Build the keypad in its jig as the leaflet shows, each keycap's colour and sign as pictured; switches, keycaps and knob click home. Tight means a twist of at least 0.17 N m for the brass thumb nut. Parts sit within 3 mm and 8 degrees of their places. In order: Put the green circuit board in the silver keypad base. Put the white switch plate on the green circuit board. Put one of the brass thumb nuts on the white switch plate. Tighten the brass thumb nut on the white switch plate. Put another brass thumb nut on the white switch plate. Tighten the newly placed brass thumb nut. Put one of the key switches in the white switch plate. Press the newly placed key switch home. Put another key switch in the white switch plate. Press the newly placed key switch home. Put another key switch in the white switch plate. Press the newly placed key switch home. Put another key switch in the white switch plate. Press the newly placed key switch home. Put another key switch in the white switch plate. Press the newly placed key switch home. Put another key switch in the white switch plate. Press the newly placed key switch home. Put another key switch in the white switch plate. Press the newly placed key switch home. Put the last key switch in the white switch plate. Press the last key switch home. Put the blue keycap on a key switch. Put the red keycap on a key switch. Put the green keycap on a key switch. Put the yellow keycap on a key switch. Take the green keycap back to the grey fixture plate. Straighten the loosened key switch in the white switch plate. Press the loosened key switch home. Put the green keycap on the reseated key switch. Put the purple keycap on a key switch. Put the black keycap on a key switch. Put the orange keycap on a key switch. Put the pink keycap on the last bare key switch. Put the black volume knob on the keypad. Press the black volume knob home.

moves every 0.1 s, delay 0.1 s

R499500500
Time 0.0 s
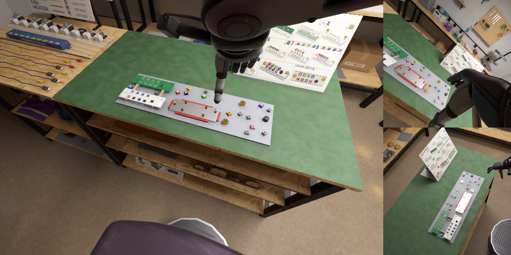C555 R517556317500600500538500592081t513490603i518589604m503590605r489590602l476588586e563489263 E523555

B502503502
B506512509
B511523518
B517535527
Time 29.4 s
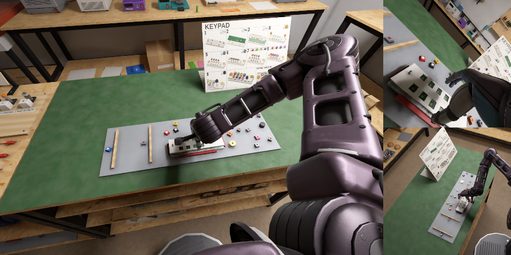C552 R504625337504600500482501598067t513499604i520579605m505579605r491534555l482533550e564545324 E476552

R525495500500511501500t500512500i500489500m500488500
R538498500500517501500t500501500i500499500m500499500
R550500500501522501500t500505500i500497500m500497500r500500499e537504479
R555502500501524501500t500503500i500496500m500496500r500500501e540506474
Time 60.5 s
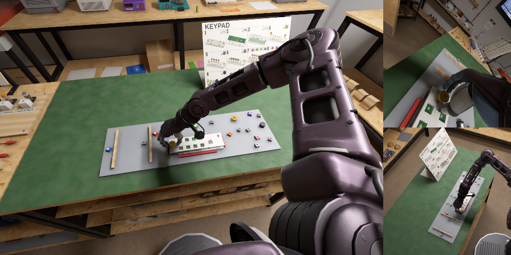C552 R482627333500600500400500491029t512519605i520560605m506560605r492534555l482533550e557545326 E476552

R499500498500474500500
R500500499500467500500
R500500499500461500500e484517504
R499500499500456500500
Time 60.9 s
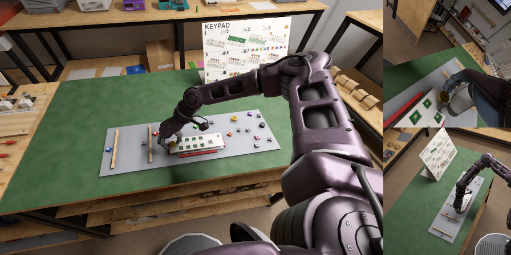C552 R482627333500600500409500458029t512519605i520560605m506560605r492534555l482533550e558554326 E476552

R499500498500462500500
R499500498500478500500
hold
hold
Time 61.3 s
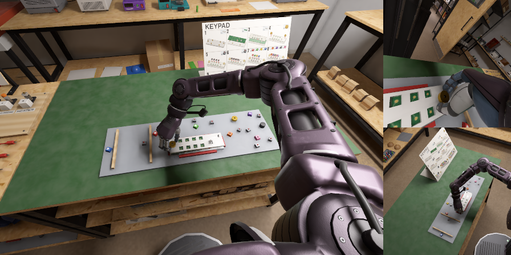C552 R482627333500600500439500421029t512519605i520560605m506560605r492534555l482533550e550559328 E476552

hold
R499499499t500506500i500495500m500496500
hold
Ri500495500m500496500
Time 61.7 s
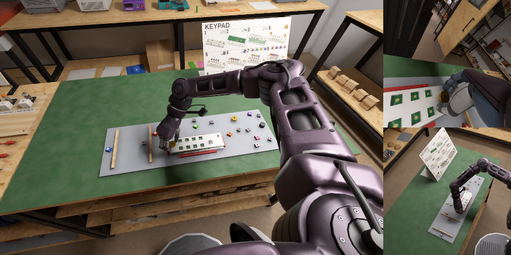C552 R482627333500600500439500421027t512520605i520559605m506560605r492534555l482533550e549559328 E476552

Rt500500499i500495500m500495500
hold
Rt502517495i499494498m499494498r500500499l500500499
Rt503529489i498489496m499490495r500500497l500500498
Rt504535485i498487495m499488494l501500498
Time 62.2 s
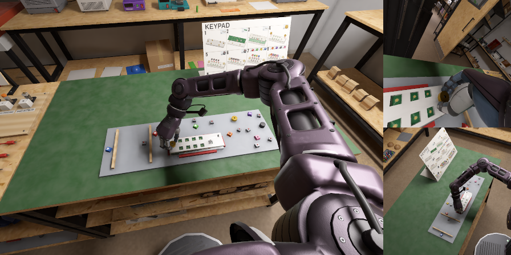C552 R482627333500600500439500421019t512522604i520553605m506554605r492534555l482533550e549558328 E476552

R499499499500501500500t504534484i498485494m499487493l501501498
R499499498500508500500t505537481i498483493m499484492r500500498l501501498
R498500498500516500500t505537479i497482492m500483491r500500498e511495498
R499499498500520500500t504535482i497483493m501487494r500500498l500500498
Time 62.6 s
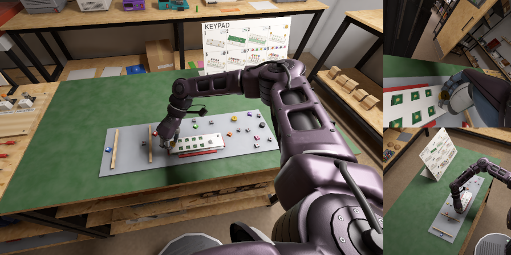C552 R482627333500600500436500423015t513525604i521553605m503553604r492534552l482534547e550558327 E476552

R499499498500521500500t504531485i497485494m501489495r500500498l500500498
R498500499500522500500t505528488i497488495m500490496r500500498
R498500499501521500500t506524491i497490497m500492497r500500498l500500498
R498499499501514500500t506520493i497492497m501494497r500501498
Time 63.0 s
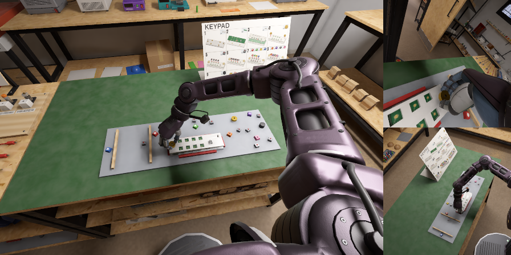C552 R482628333500600500418500443015t510526604i521552605m504553604r492534550l482534545e555557327 E476552

Rt505518494i498493498m501494498l500501498
Rt505516495m501495498
Rr500501499
Rt506520493i497491497m500494497
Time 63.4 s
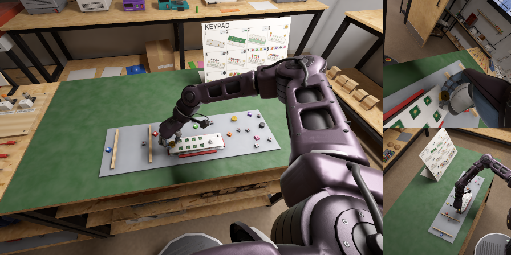C552 R482628333501600500411500454016t510525604i521553605m505554604r492534548l482535543e557555326 E476552

R498500499500504500500t506524491i497490496m500492497
R498500499500512500500t507526489i497488495m499491496r499501499e504492499
R498500499500519500500t507529488i497486495m499490496
R498499499500522500500t507531486i497486494m500489495
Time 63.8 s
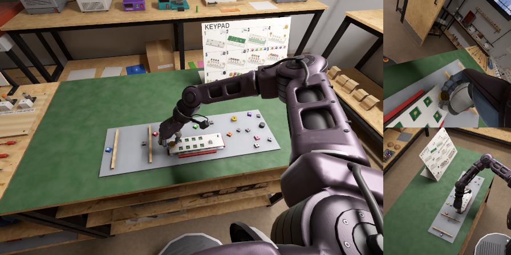C552 R482628333501600500409500459016t511525604i520553605m505553604r492535547l482535543e558555326 E476552

R498499499500522500500t507532485i497485494m500488495
R499500500500521500500m500489495e502487499
R498500500501517500500t507530486i498486495m500490496e502493499
R498499500501510501500t507529487
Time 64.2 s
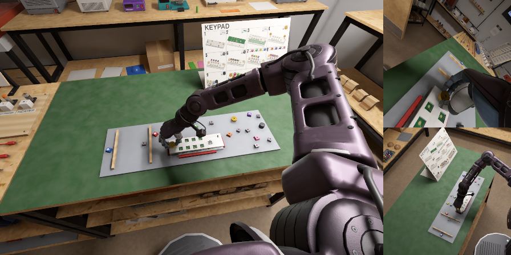C552 R482628333501600499401501487015t511525604i520553605m504553604r491536547l482535543e559549326 E476552

Rt507527488i498487495m501491496
R498500500500501500500t507526489i497488495m500491496
Rt507524491i497489496m500492497
R498500499500501500500t507522491i497490496m500493497
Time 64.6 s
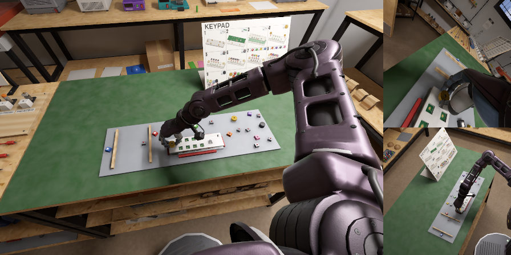C552 R482627333500600500400500495015t511525604i521553605m505553604r491536547l482535543e559548325 E476552

R498500500500508500500t507522492e504499499
R498500499500516500500
R498500499500521500500t508524491i497489496m500492497e514516496
R499500499500522500500t508526490i497488496
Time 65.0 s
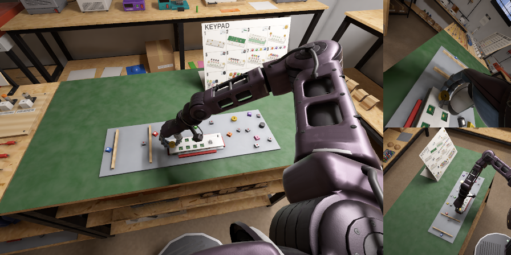C552 R482628333500600500400500505016t511525604i521553605m505554604r491536547l482535543e560548325 E476552

R499500500500522500500t510527489
R499500500501521500500m499491497
R498499499501514500500
Rt511525490m499492497
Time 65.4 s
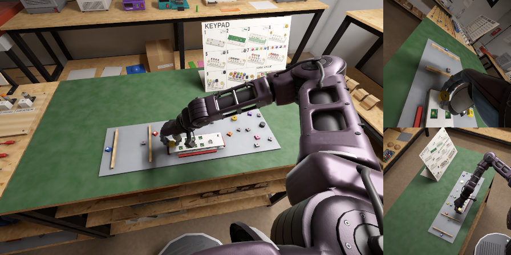C552 R482627333500600499405500533016t509525604i520553605m506553604r491536547l482535543e565555323 E476552

R498500500500502500500
Rt511523491m500493497
Rt512522491i498489496m500494497
R498499499500505500500t512522492
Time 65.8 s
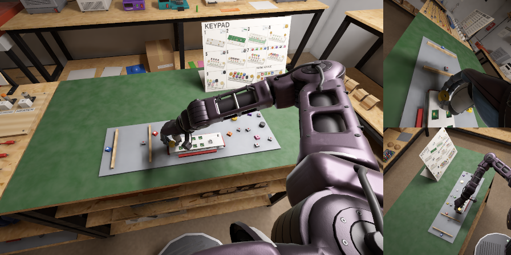C552 R482627333500600499407500538015t510525604i520553605m505553604r491536547l482535543e565556323 E476552

R498499499500512500500
R498500499501519500500t512523491
R498500499501521500500i497488496
R498499499500522500500
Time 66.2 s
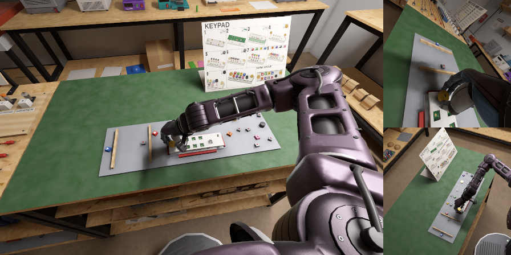C552 R482627333500600500415500553016t510525604i520553605m505553604r491536547l482535543e565559323 E476552

R498499499500522500500t512524490
R498500499500518500500t512525489i498487495m500493497
R498500499501510500500t513525489
Rt513526489
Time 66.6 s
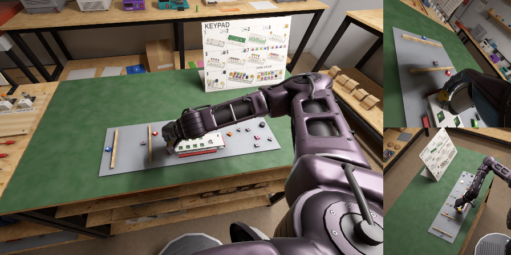C552 R482627333500600499431501572016t510525604i519553605m505553604r491536547l482535543e563563323 E476552

hold
R498499499500501500500t514527488i498486495m499492497
R498499499500502500500
R498499499500509500500
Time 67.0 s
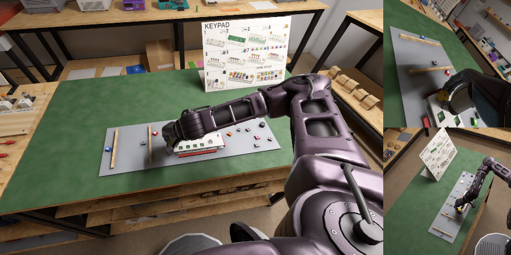C552 R482627333500600500432500573015t510525604i520553605m505553604r491536547l482535543e563564323 E476552

R497500499500516500500
R497500499500521500500t514525489m500493497e486504504
R497499499500522500500
R497499499500522499500e481500506
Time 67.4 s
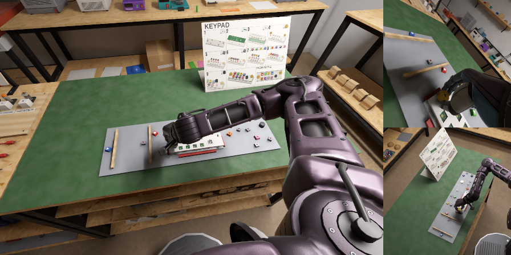C552 R482628333500600499448501586015t510525604i520553605m505553604r491536547l482535543e560566324 E476552

R497499499501521499500t515524490i498487495e479494508
R498499499501515500500m499493497
hold
hold
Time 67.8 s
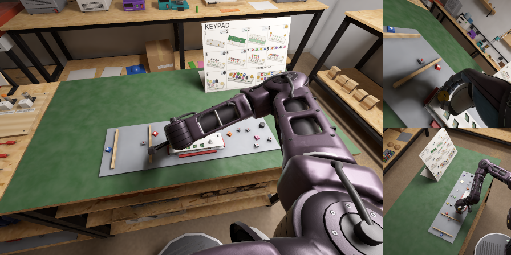C552 R482627333500600500469500595016t509525604i520553605m506554604r491536547l482535543e554565326 E476552

hold
R497500499500508500500e486487505
R497500499500514500500e473472509
R498499500500518499500e466462510
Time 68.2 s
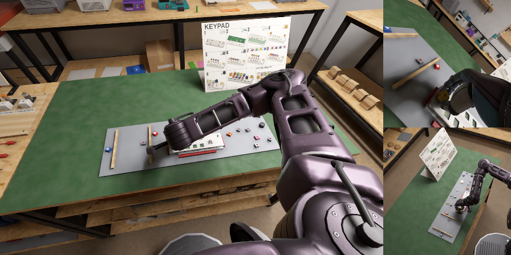C552 R482628333499600499474500597016t509525604i520553605m505554604r491536547l482535543e552564327 E476552

R498499500500518499500e466466507
R498499500500513500500
Re489492501
hold
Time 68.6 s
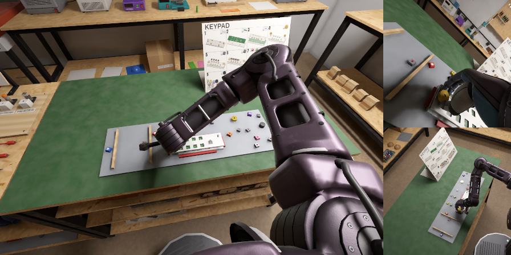C552 R482628333499600499493501600015t508525604i521553605m505553604r491536547l482535543e541552329 E476552

hold
hold
Rt509512497i498493498m500497499
Rt500499500i500499500m500501500
Rt500498500i500502500m500502500
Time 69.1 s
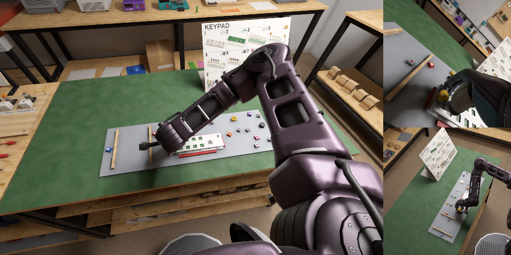C552 R482628333500600499493501600015t507526604i521553605m505553604r491536547l482535543e540551329 E476552

Rt501496500i500505500m500504500
Rt504491500i500509500m500509500r500500501l500500501
Rt506491500i499508500m500511501r500498505l501498502
Rt506493500i499504500m500506501r500499504l500498504
